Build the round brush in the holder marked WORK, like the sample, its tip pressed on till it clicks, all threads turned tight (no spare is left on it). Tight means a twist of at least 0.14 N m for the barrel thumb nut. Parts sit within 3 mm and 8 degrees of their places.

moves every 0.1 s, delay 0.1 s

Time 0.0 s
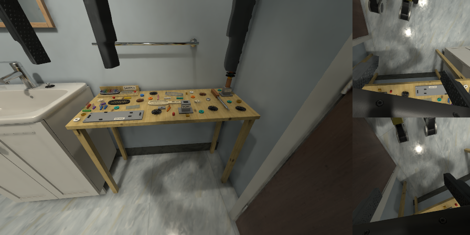C535 R529507280500600500403500522110e588471242 L464509296500600500402500522110e403476265

hold
R500498500 L500498500
R500492500e500492500 L500492500e500492500
R500485500e500484500 L500485500e500484500
R500479500e500480500 L500479500e500479500
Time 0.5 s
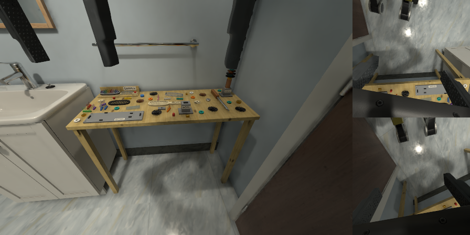C535 R529507280500600500403500522110e588471241 L464508296500600500402500522110e403476265

R500475500e499479500 L500475500e502478500
R500475500e499479500 L500475500e502478500
R500479499e500480500 L500479500e500480500
R500481500e500480500 L500481500e500480500
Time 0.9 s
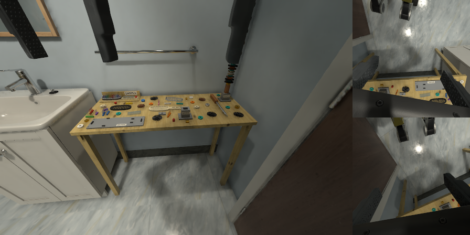C535 R529505280500600500403500522110e587471242 L464507296500600500402500522110e404476265

R500480500e500480500 L500481500e500480500
R500480500e500480500 L500480500e500480500
R500481500e500480500 L500481500e500480500
R500481500e500480500 L500481500e500480500
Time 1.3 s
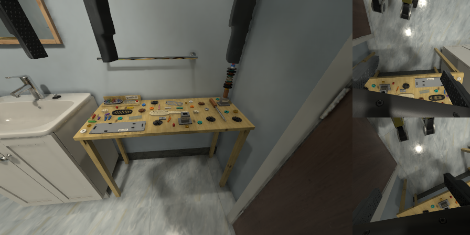C535 R529506280500600500403500522110e587471241 L464507296500600500402500522110e404476265

R500483500e501480500 L500482500e499481500
R500487500e502482500 L500487500e498483501
Re501490500 L500495500e498491501
hold
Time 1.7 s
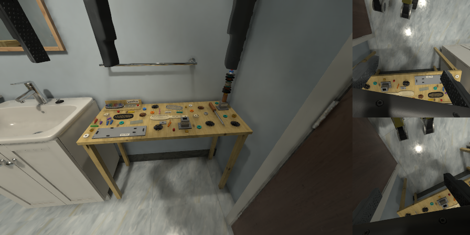C535 R529508280500600500403500522110e588471241 L464509296500600500402500522110e403476265

hold
hold
hold
hold
B500500505
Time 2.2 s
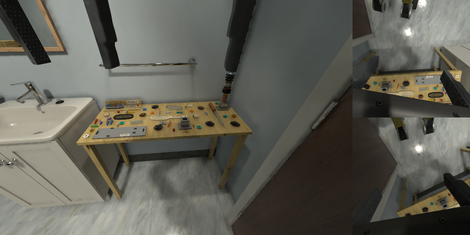C535 R529507280500600500403500522110e588471241 L464509296500600500402500522110e403476265

B500500516
B500500528
B500500540
R499500500 L499500500 B500500550
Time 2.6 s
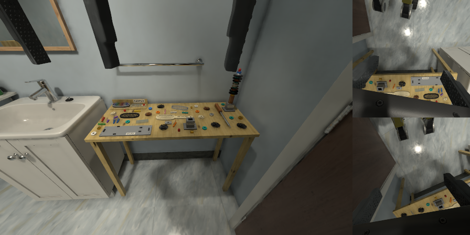C535 R529507280500600500403500522110e588471240 L464509296500600500402500522110e404476266

B500500558
B500500565
B500500571
L499499499 B500500574
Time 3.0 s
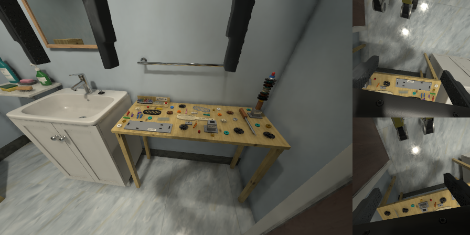C535 R529507280500600500403500522110e588471241 L464509296500600500402500522110e403476265

B500500575
L500500500 B500500575
B500500573
B500500568
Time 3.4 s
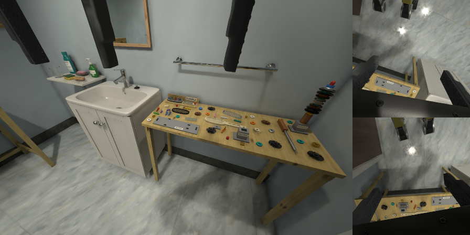C535 R529507280500600500403500522110e588471241 L464509296500600500402500522110e403477265

B500500561
B500500553
B500500544
B500500533
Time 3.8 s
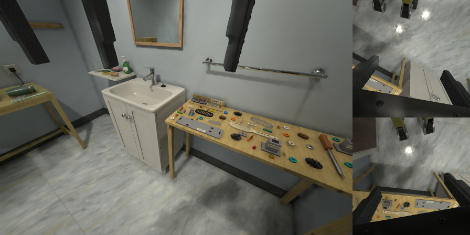C535 R529507280500600500403500522110e588471241 L464509296500600500402500522110e403477265

L501500500 B500500521
B500500510
B504500502
B511500499
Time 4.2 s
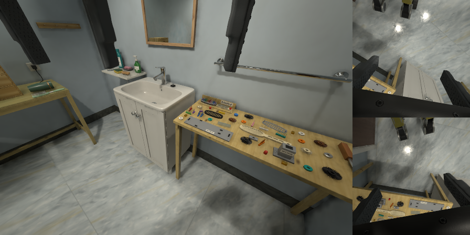C535 R529507280500600500403500522110e588471242 L464509296500600500402500522110e403477265

L501500502 B520500499
R501500502 B530500500
B538500500
B545500500
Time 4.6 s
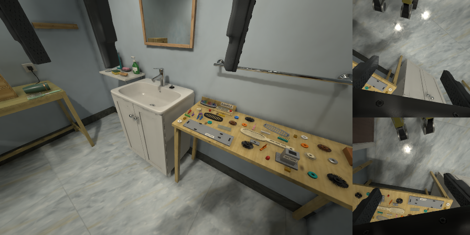C535 R529507280500600500403500522110e588471242 L464509296500600500402500522110e403476265

B552500501
B558500501
B562500500
B565500500
